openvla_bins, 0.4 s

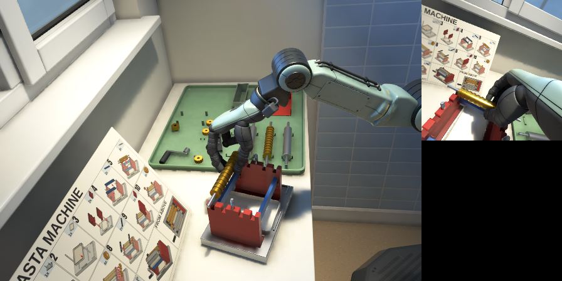R 44 57 883, 1 92 39, -91 -16 39, 19, tips 19 37 149, 30 75 150, 8 75 149, -14 52 68. Base. Camera 720, -11 -80 -59

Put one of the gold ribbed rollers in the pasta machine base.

129 132 129 129 129 128 9 128 128 128 128 128 128 128 128 128 128 128 128 128 128 128
